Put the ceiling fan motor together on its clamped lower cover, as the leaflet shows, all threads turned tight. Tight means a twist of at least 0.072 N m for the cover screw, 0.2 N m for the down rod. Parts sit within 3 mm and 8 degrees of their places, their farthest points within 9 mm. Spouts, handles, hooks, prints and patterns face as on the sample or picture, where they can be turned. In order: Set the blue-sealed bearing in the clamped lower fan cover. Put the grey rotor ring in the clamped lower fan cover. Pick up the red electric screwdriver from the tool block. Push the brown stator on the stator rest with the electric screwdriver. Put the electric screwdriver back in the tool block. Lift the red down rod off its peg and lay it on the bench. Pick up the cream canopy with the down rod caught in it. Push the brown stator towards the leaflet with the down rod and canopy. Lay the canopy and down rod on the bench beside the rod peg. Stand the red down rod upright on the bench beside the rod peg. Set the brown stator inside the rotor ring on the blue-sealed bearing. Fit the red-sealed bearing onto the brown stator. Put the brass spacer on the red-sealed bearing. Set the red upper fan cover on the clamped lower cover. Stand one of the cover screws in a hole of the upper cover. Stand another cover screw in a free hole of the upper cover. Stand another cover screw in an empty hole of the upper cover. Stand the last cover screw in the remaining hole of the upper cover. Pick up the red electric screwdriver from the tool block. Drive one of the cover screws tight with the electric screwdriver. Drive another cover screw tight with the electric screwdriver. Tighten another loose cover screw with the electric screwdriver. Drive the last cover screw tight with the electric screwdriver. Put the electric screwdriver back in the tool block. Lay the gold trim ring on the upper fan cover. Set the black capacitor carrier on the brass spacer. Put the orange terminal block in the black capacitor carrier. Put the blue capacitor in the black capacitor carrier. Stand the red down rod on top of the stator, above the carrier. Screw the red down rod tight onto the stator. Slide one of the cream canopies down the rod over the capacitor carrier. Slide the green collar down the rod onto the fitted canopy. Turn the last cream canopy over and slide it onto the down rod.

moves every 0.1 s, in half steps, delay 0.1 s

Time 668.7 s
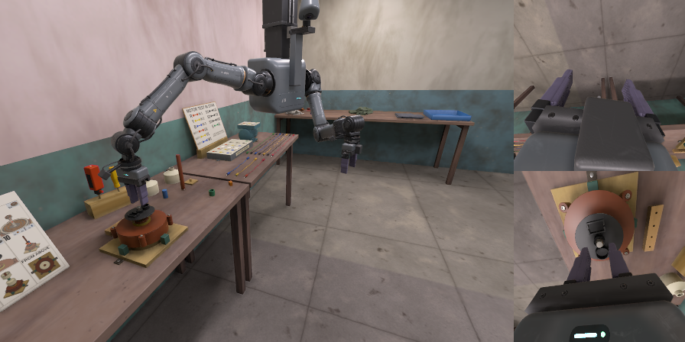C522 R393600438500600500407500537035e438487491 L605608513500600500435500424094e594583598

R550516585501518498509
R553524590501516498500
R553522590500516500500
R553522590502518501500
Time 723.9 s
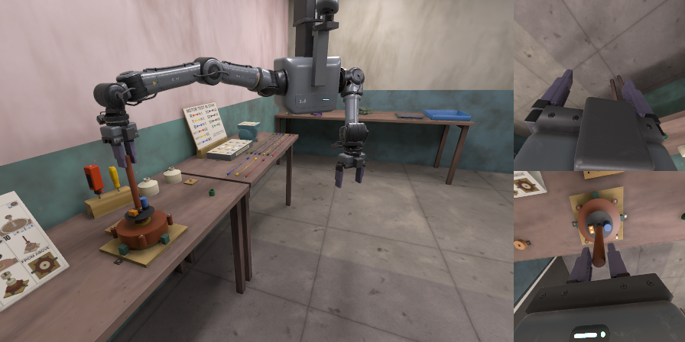C522 R390565434499600500515500599031e451496499 L591608473500600500407500463094e621583553

R500500500501398498500e500502500
R501500498500398500500e501500498
R500500500500398500500e500500500
R500500500500398500500e500500500
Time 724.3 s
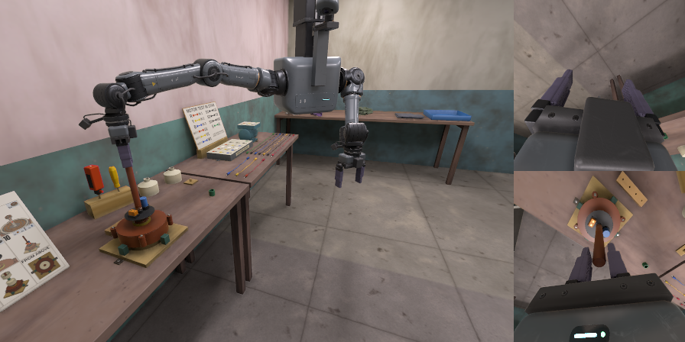C522 R390565434500600500441500581031e451496499 L591608473500600500407500463094e621583553

R500500500500398500500e499500502
R500500500500398500500e501498498
R498500499500398500500e502496501
R500500500500396500500e499500502
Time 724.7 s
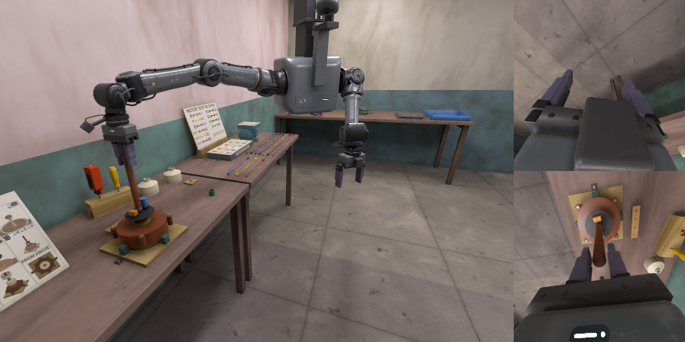C522 R390565434500600500401500516031e451496499 L591608473500600500407500463094e621583553

R500500500500396500500e497504501
R500502500500398500500e499500502
R500500500501398498500e501498503
R500500500501398498500e500502500
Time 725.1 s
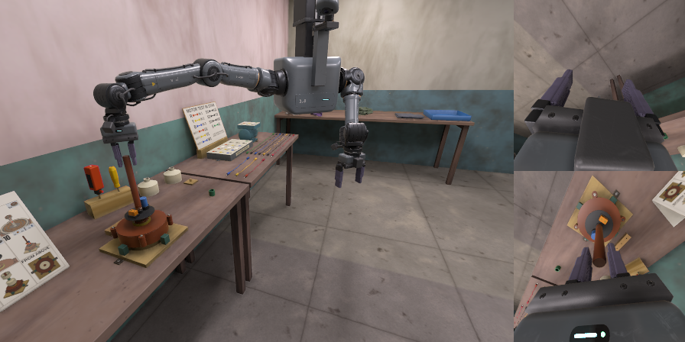C522 R390566434500600500419500441031e451496499 L591608473500600500407500463094e621583553

R500500500500398500500e499500502
R500500500500396500500e501500498
R500500500500396500500e500500500
R500500500500398500469e499502504
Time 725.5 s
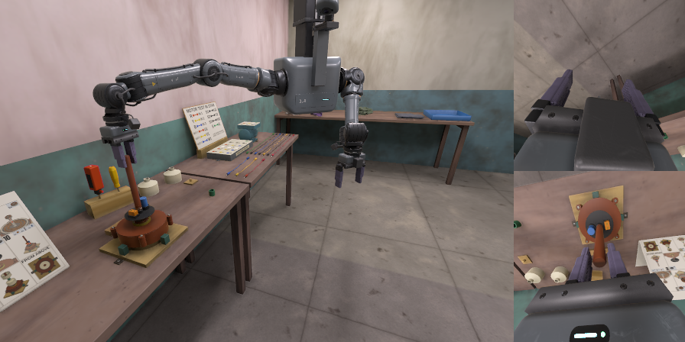C522 R390566434500600500484500401031e451496499 L591608473500600500407500463094e621583553

R500500500500398500500e497506501
R500500500500404500500
R500500500500440500500
hold
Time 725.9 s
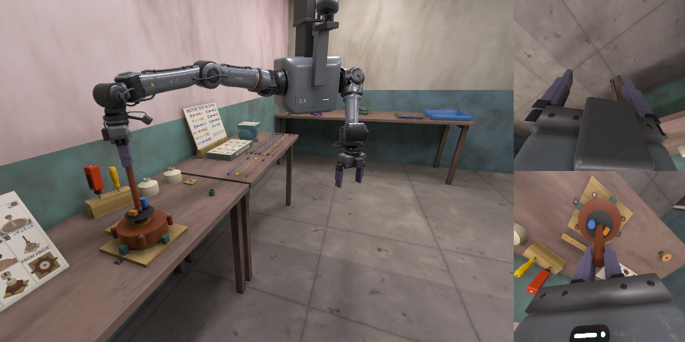C522 R390566434500600500547500412021e450499500 L591608473500600500407500463094e621583553

R500500500500498500500
hold
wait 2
R500502500500544500500
R500502500500588500500
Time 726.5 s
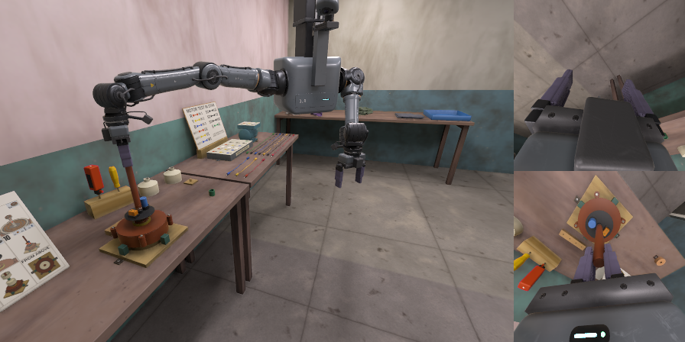C522 R390566434500600500544500410020e450498499 L591608473500600500407500463094e621583553

R500502500500602500500
R500504500500602500500
R500504500500602500500
R499506502500602500500
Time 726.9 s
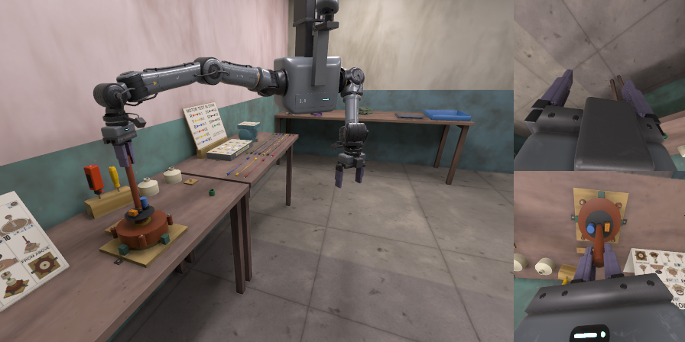C522 R390566434500600500469500405020e452494498 L591608473500600500407500463094e621583553

R499506502500602500500
R502506501500602500500
R502506501500602500500
R499506502500602500500
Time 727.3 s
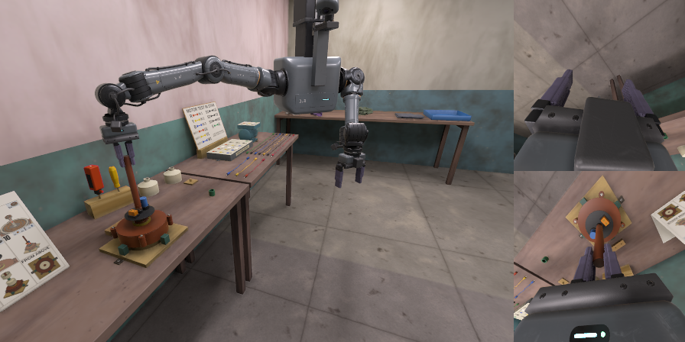C522 R390566434500600500411500455020e453495497 L591608473500600500407500463094e621583553

R499506502500602500500e498506499
R499506502500602500500
R501506503500602500500e500500500
R502506501500602500500e499496502
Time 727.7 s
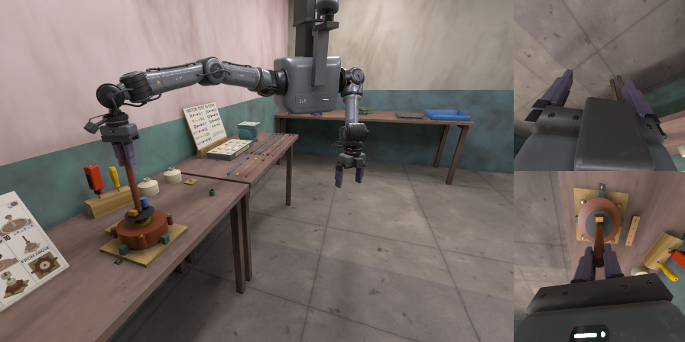C522 R390566434500600500405500531020e453496497 L591608473500600500407500463094e621583553

R500506500500602500500
R499506502500604500500e500504500
R499506502500602500500e501498503
R500506500500602500500e501498503
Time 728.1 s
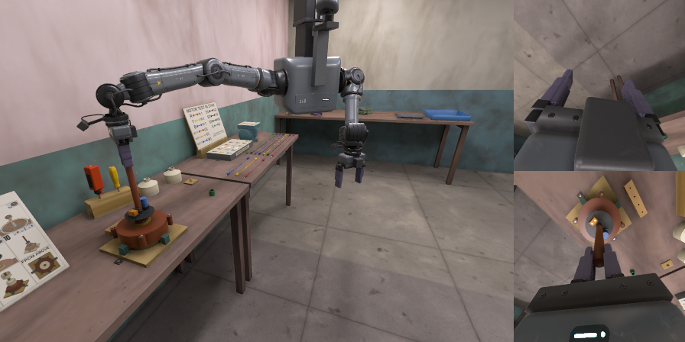C522 R390566434500600500455500589020e453496497 L591608473500600500407500463094e621583553

R500506500500602500500
R502506501500602500500e500500500
R501506503500602500500e499494502
R499506502500602500500e499498502
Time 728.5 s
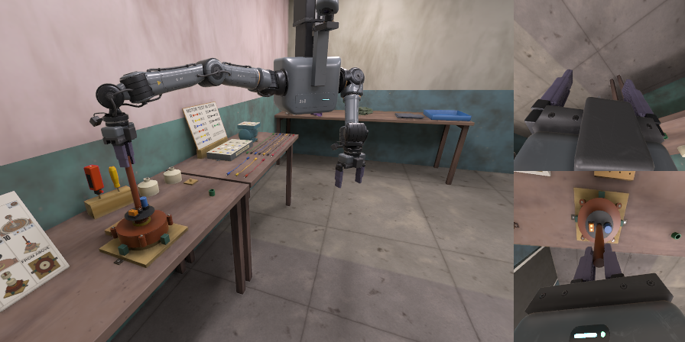C522 R390566434500600500531500595020e453496497 L591608473500600499407500463094e621583553

R500506500500602500500e500504500
R500506500500602500500e500504500
R500504500500602500500e497500501
R499504502500602500500
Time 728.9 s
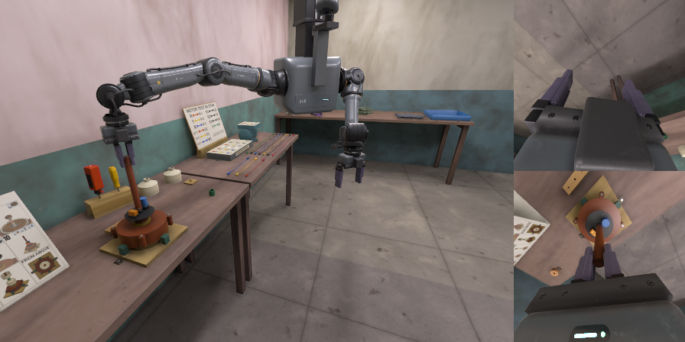C522 R390566434500600500589500546020e453496497 L591608473500600500407500463094e621583553

R499502502500602500500e500500500
R500502500500604500500e497498501
R500502500500602500500
R500500500500594500511
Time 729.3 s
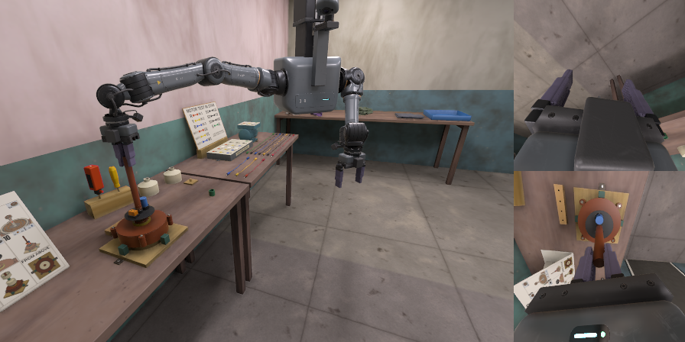C522 R390566434500600500595500470020e453497496 L591608473500600500407500463094e621583553

R500500500500560500500
hold
R500500500500502500500
hold
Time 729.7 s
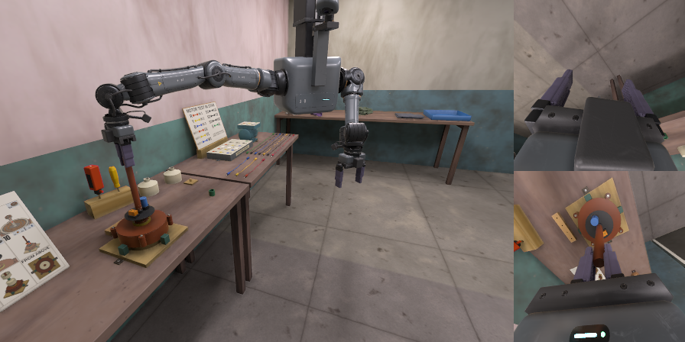C522 R390566434500600500578500438029e454499496 L591608473500600500407500463094e621583553

hold
hold
hold
R500500500500456500500
R500500500500412500500
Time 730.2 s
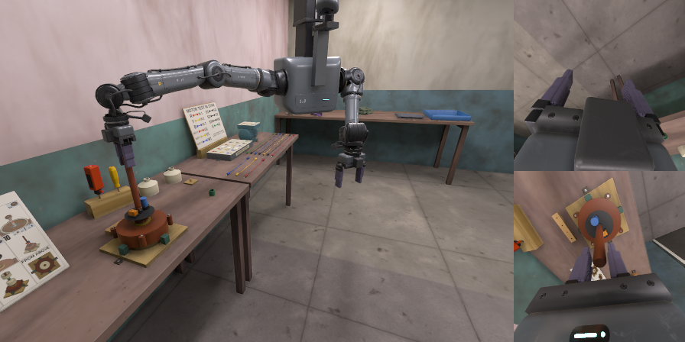C522 R390566434500600500581500441031e454498496 L591608473500600500407500463094e621583553

R500500500500398500500
R500500500500398500500
R500500500500398500500
R500500500500398500500
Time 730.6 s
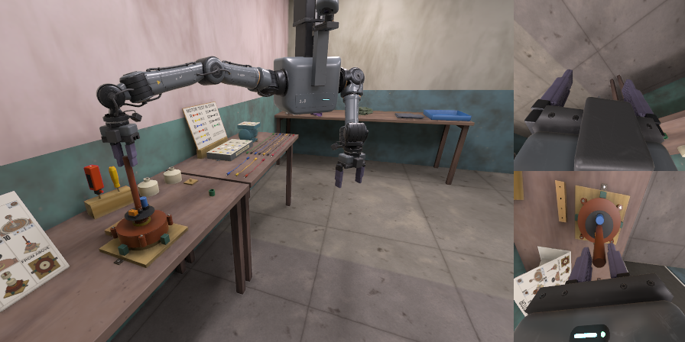C522 R390566434500600500599500515031e453494498 L591608473500600500407500463094e621583553

R500500500500398500500
R500500500500398500500
R500500500500398500500
R499500502500398500500
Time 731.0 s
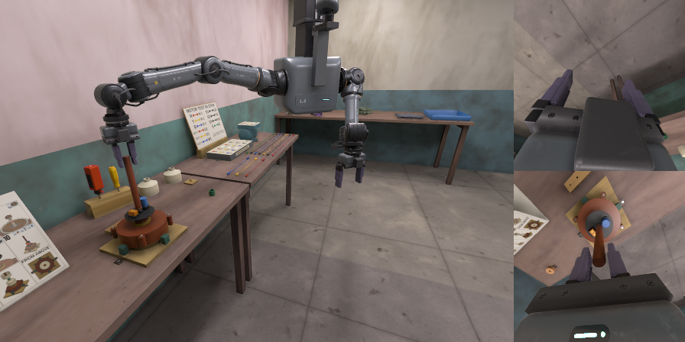C522 R390566434500600500559500581031e451495499 L591608473500600500407500463094e621583553

R499500502500398500500e492512504
R500500500500398500500e497506503
R500500500501398498500e500502500
R500500500501396498500e500500500
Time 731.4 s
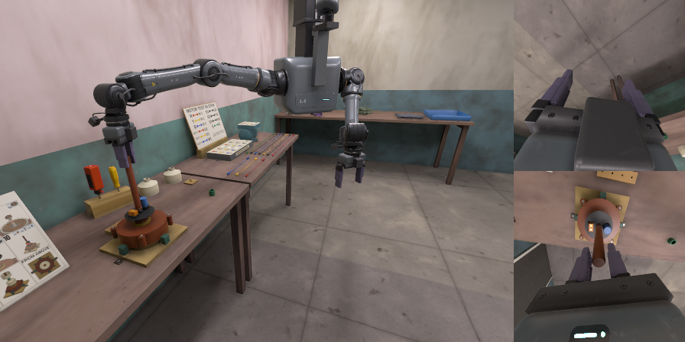C522 R390566434500600500485499599031e451497499 L591608473500600500407500463094e621583553

R500500500498396499500e497500503
R498502499498398499500e499500502
R498500499500398500500e503498499
R501498498500396500500
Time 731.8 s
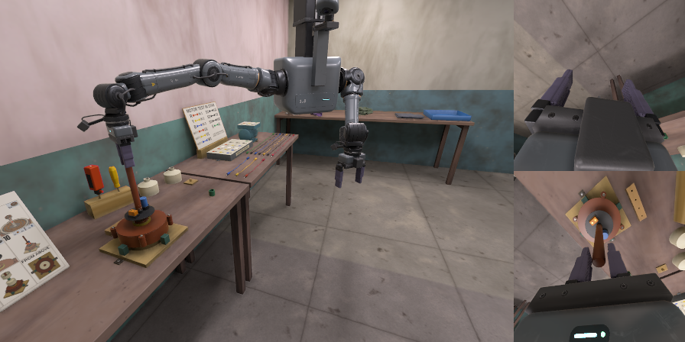C522 R390566434500600500420500559031e451496499 L591608473500600500407500463094e621583553

R501500498500396500500e502498501
R499502502500398500500
R503498499500396500500e502496501
R499502502500396500500e501498498
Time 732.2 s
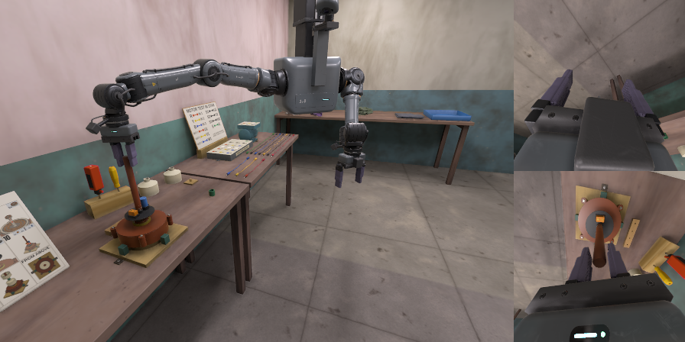C522 R390566434500600500401500484031e450497499 L591608473500600500407500463094e621583553

R501500498500398500500e502498501
R499500502500398500500e499498502
R500500500500396500500e500500500
R500500500500396500500e499502504
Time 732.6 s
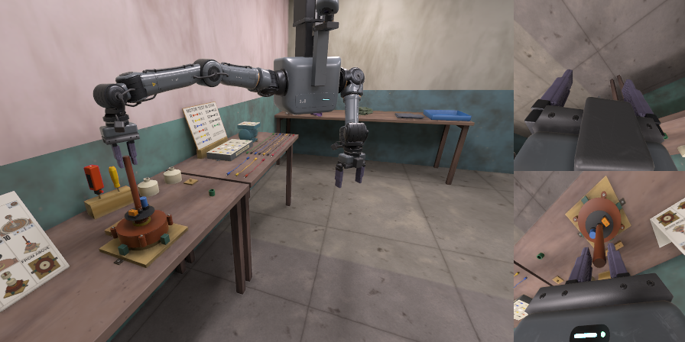C522 R390566434500600500441500419031e451496499 L591608473500600500407500463094e621583553

R500500500500396500500e499502504
R499500502500398500469e499498502
R500500500500398500500e499502504
R500500500500404500500e497506501
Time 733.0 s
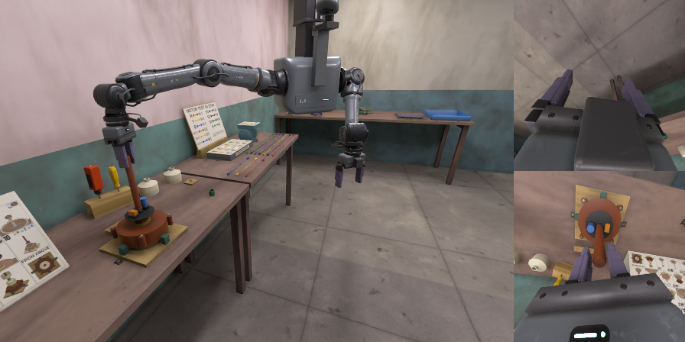C522 R390566434500600500516500401031e450497499 L591608473500600500407500463094e621583553

R500500500500440500500
hold
hold
R500500500500500500500
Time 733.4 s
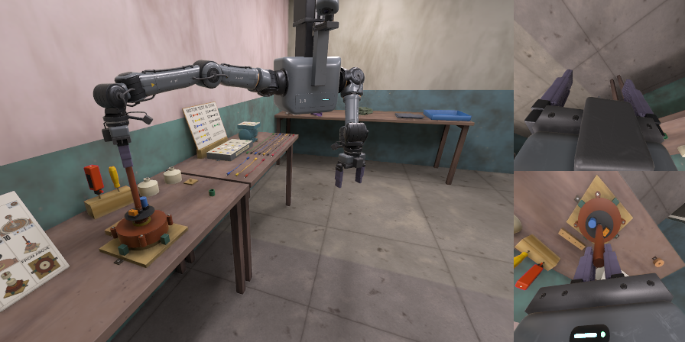C522 R390566434500600500550500414020e450498499 L591608473500600500407500463094e621583553

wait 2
R500500500500544500500
R500502500500588500500
R500502500500602500500
R500504500500602500500
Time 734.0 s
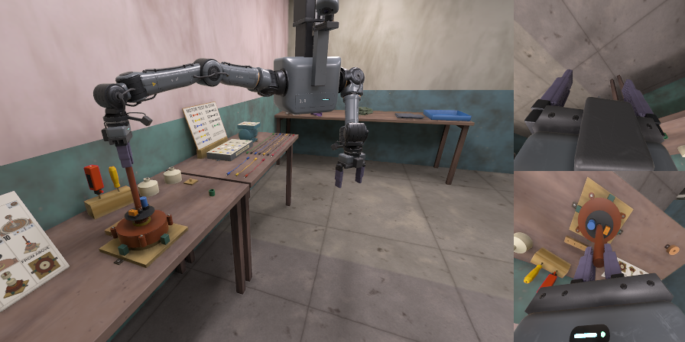C522 R390566434500600500510500401020e451495499 L591608473500600500407500463094e621583553

R500504500500602500500
R500504500500604500500
R500506500500604500500
R499506502500602500500
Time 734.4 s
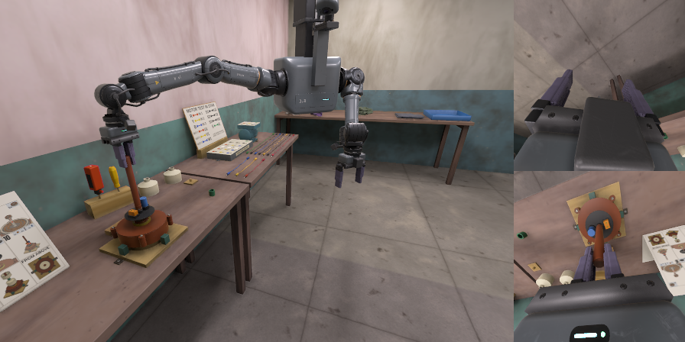C522 R390566434500600500436500423020e453495497 L591608473500600500407500463094e621583553

R499506502500602500500
R501506503500602500500e501504498
R501506503500602500500
R500506500500602500500e499500502
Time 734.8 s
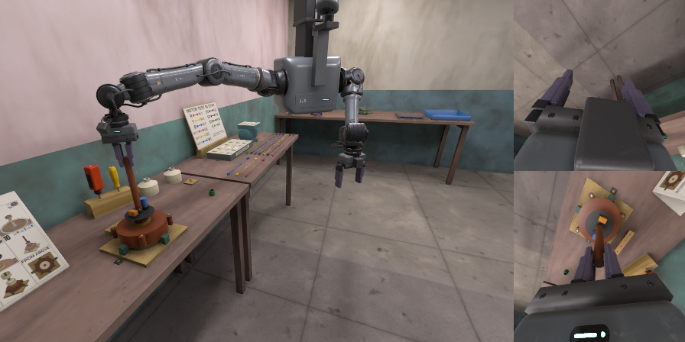C522 R390566434500600500400500490020e453496496 L591608473500600500407500463094e621583553

R500506500500604500500
R499506502500604500500e499500502
R499506502500602500500
R499506502500602500500e501498503
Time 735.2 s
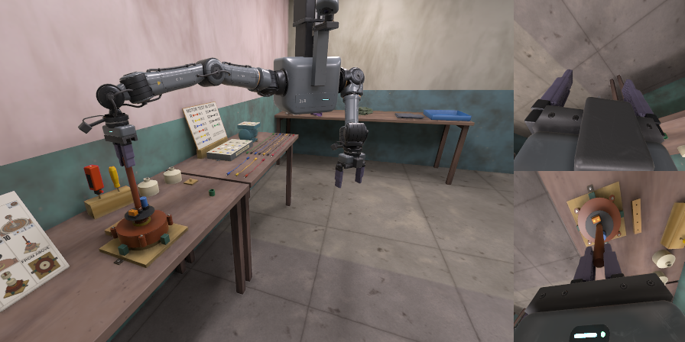C522 R390566434500600500423500564020e453497496 L591608473500600500407500463094e621583553

R502506501500602500500
R502506501500602500500e500500500
R499506502500604500500e499498502
R499506502500604500500e497500501
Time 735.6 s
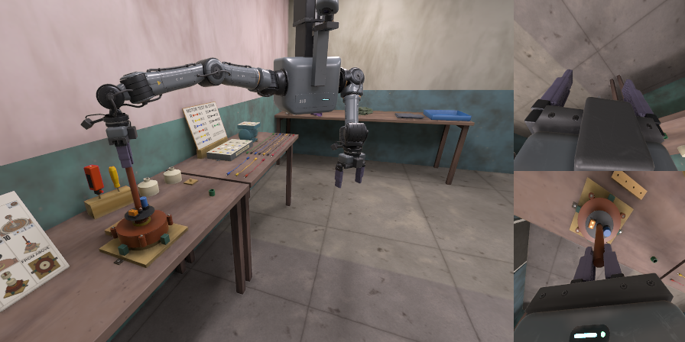C522 R390566434500600500491500600020e453496497 L591608473500600500407500463094e621583553

R499506502500602500500e500502500
R500506500500602500500e500502500
R500506500500602500500e499500502
R499506502500602500500e499500502
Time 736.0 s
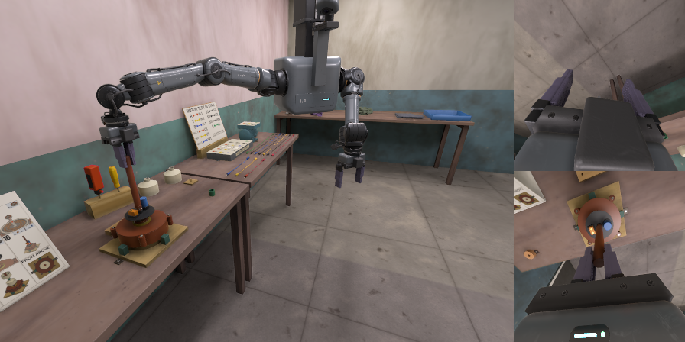C522 R390566434500600500564500577020e453496497 L591608473500600500407500463094e621583553

R499504502500602500500e500502500
R502504501500602500500e501502498
R500502500500604500500e498502499
R500502500500604500500e500502500
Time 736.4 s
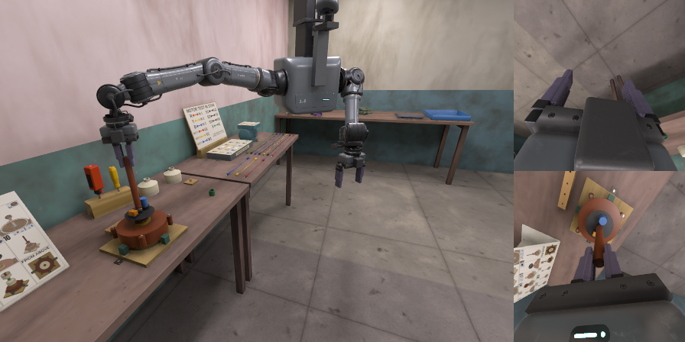C522 R390566434500600500600500509020e453496496 L591608473500600500407500463094e621583553

R499500502500602500500
R500500500500594500511
R500500500500560500500
hold
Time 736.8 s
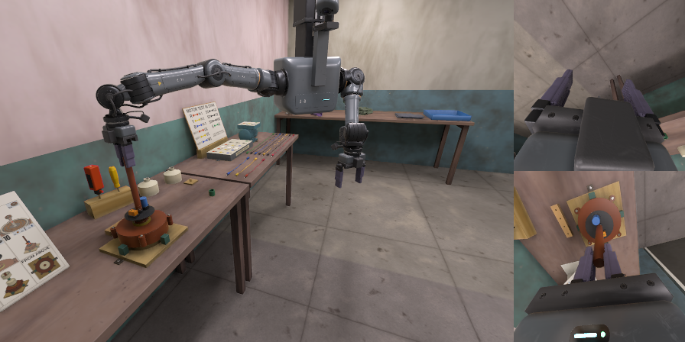C522 R390566434500600500580500441020e454499495 L591608473500600500407500463094e621583553

hold
hold
hold
R500500500500456500500
R500500500500412500500
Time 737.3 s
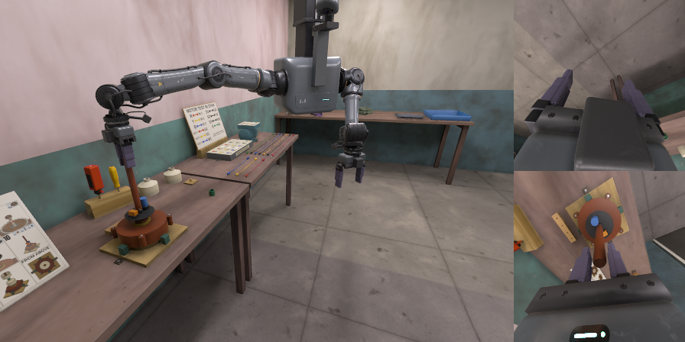C522 R390566434500600500581500441031e454498496 L591608473500600500407500463094e621583553

R500500500500396500500
R500500500500396500500
R500500500500396500500
R500500500500396500500
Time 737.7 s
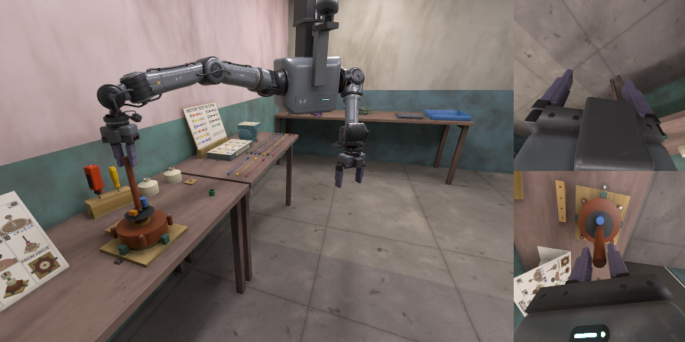C522 R390566434500600500599500516031e453494498 L591608473500600500407500463094e621583553

R500500500500396500500
R500500500500396500500
R500500500500398500500
R500500500500398500500
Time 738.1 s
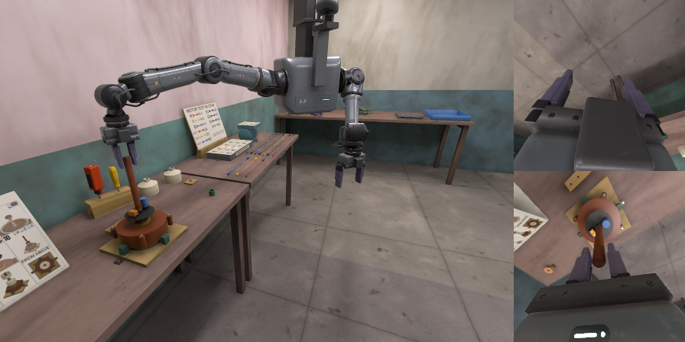C522 R390566434500600500557500582031e452495499 L591608473500600500407500463094e621583553

R500500500500396500500e492514504
R500500500500396500500e495510503
R500500500501398498500e500502500
R500500500501396498500e501498503
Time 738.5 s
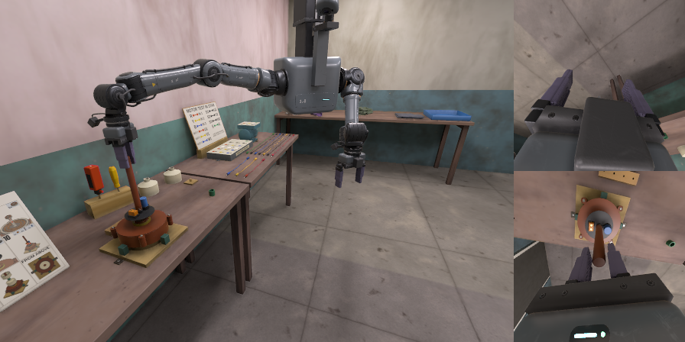C522 R390566434500600500482500598031e451497499 L591608473500600500407500463094e621583553

R500500500500396500500e499500502
R498500499500396500500e502498501
R500500500500396500500
R501500498498396499500e499498504
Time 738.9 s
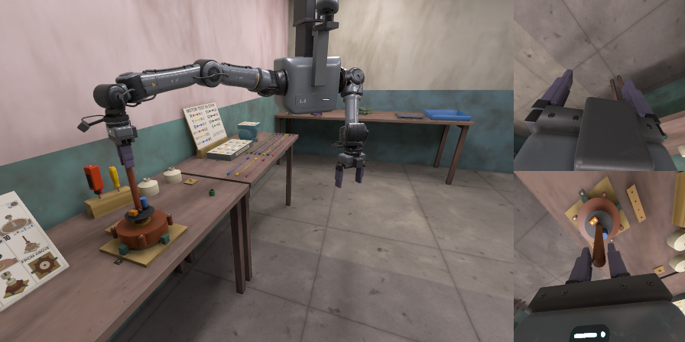C522 R390566434500600500417500556031e451497499 L591608473500600500407500463094e621583553

R497502501500396500500e501496503
R500500500500394500500e500500500
R500500500500394500500e500500500
R499500502500396500500e498502499
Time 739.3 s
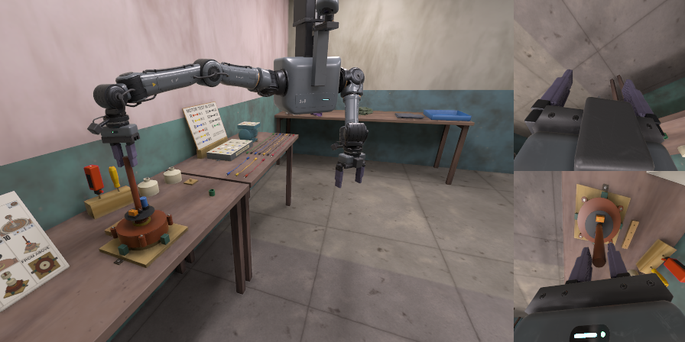C522 R390566434500600500402500479031e451497499 L591608473500600500407500463094e621583553

R500500500500396500500e500500500
R500500500500396500500e500500500
R503500499500396500500e500500500
R500500500500396500500e500500500
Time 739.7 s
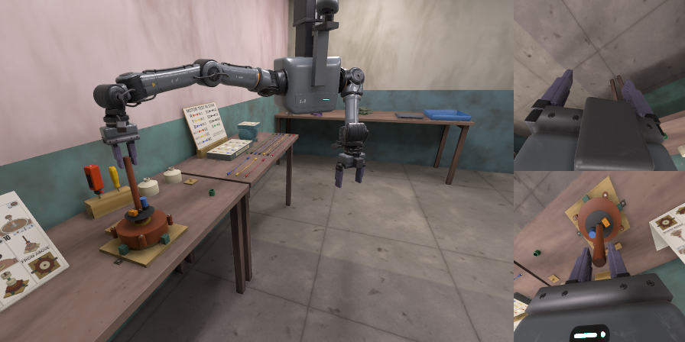C522 R390566434500600500446500416031e450497499 L591608473500600500407500463094e621583553

R500500500500396500500e500500500
R500500500500396500469e500500500
R500500500500396500500e497506501
R500500500500402500500
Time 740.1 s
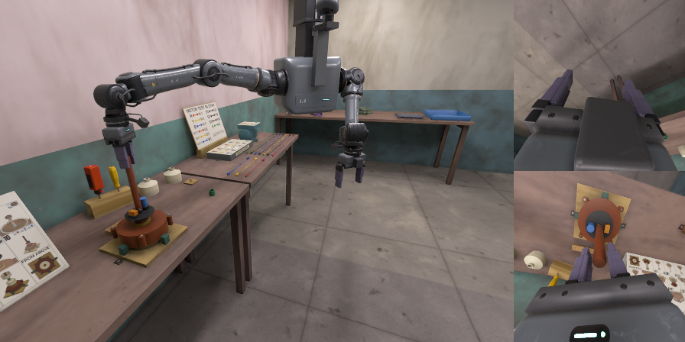C522 R390566434500600500522500402031e450497499 L591608473500600500407500463094e621583553

R499500502500438500500
hold
hold
hold
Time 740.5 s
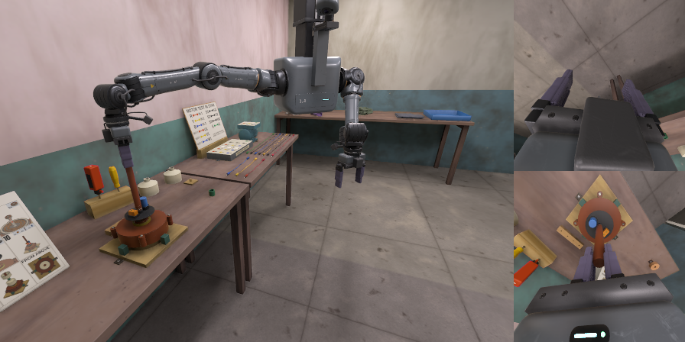C522 R390566434500600500556500417020e449499500 L591608473500600500407500463094e621583553

hold
R500502500500522500500
R502508501500558500500
R502514501500584500500
R501520503500594500500
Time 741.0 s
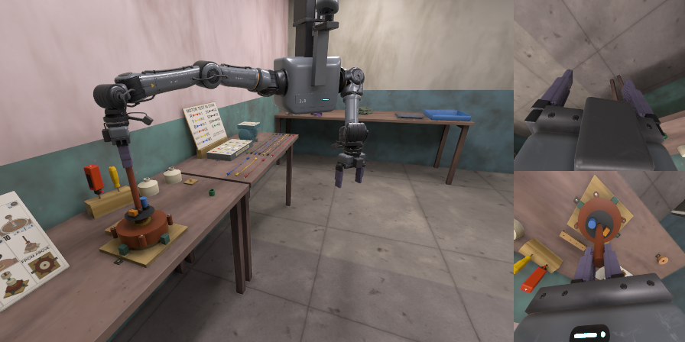C522 R390566434500600500531500405020e451496499 L591608473500600499407500463094e621583553

R503526505498594499500
R505532506498594499500
R504538508500596500500
R506540508500596500500
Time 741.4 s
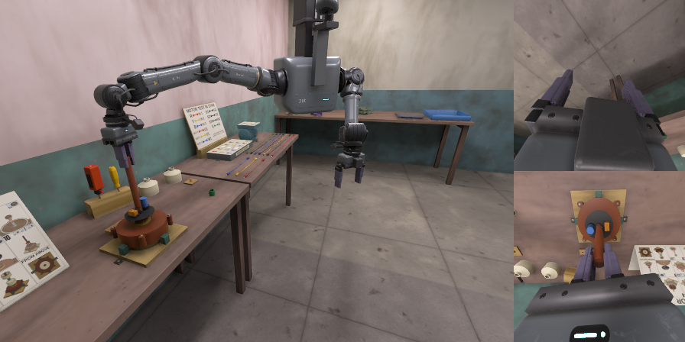C522 R390566434500600500461500408020e453494498 L590608473500600499407500463094e621583553

R505542510498594499500
R506544513498594499500
R506544513500594500500
R506544514500596500500
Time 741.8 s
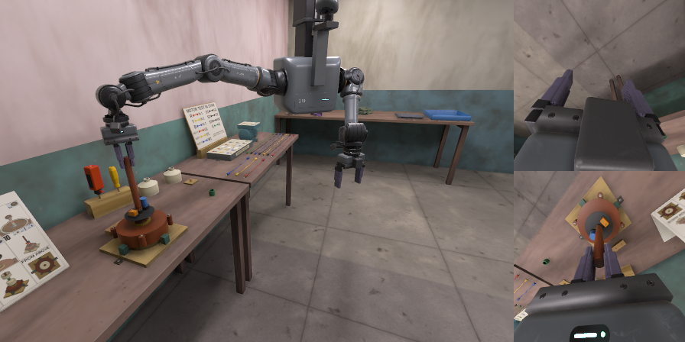C522 R390566433500600499410499456021e453494497 L590608473500600499407500463094e621583553

R506546514501596498500
R506546514503594499500
R506544514503594499500
R508546515503594499500
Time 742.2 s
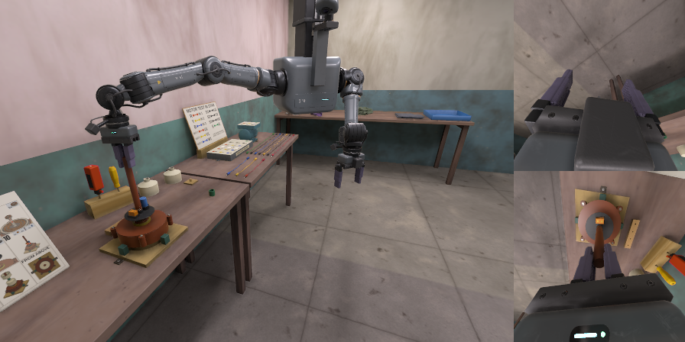C522 R390567433499600499403500525020e454498496 L590608473500600499407500463094e621583553

R508546515503596499500
R508544515503596497500
R508544515501594496500
R510544516501594496500
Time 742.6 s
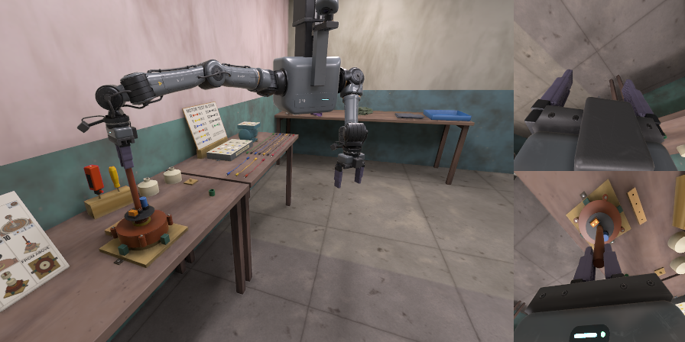C522 R390567433498600499443500582020e454499495 L590608473500600499407500463094e621583553

R510546516501594496500
R510544514501594496500
R508544513499596496500
R508544513499594496500
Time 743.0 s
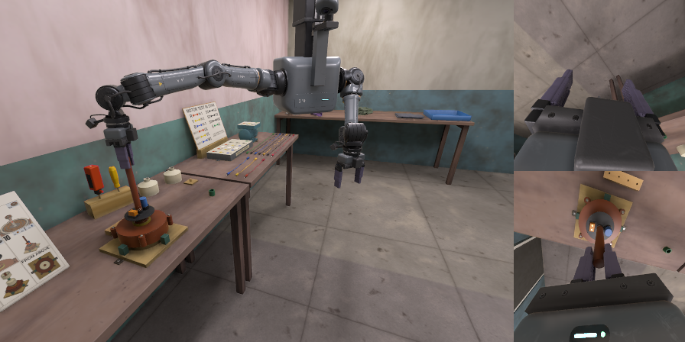C522 R390567433498600500510500599021e455500495 L590608473500600499407500463094e621583553

R507544511499594496500
R505544510501594498500
R505542510500594500500
R507540511500596500500
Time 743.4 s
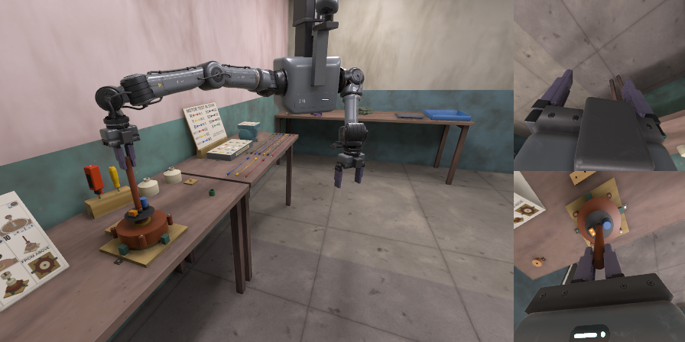C522 R390568434500600500573500569021e454500495 L590608473500600499407500463094e621583553

R507542511500596500500
R507542511501594498500
R507542511501594498500
R505540512501568498500
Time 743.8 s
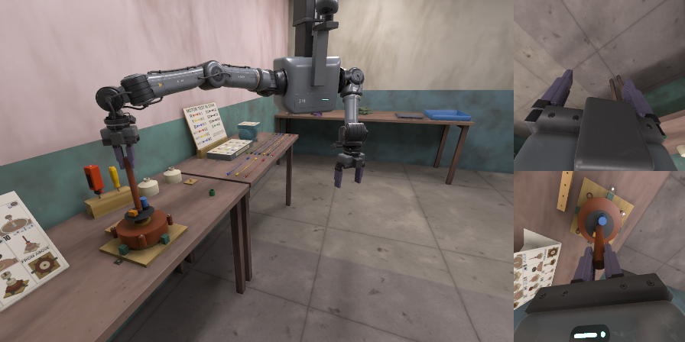C522 R391568434500600499600500505021e454500495 L590608473500600499407500463094e621583553

R505538512503530499500
R506538513
hold
hold
